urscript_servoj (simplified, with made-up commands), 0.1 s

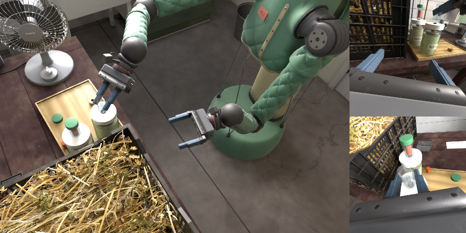R joints 72 16 -62 92 -145 61 39, 957 147 990, 76 46 -47, 52 -86 0, 31. L joints 14 -3 14 132 21 -66 153, 747 301 895, 98 -14 -13, -16 -98 -14, 110. Torso joints 511. Base. Camera 1039 751 1771, -30 -48 -82, -89 44 6
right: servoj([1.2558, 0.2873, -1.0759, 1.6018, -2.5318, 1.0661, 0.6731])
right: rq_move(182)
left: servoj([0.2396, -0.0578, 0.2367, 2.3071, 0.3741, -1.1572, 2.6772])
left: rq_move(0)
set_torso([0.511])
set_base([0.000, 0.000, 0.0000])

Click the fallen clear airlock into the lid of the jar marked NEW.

right: servoj([1.2525, 0.2877, -1.0774, 1.6029, -2.5346, 1.0663, 0.6739])
right: rq_move(209)
set_base([0.000, 0.000, 0.0004])
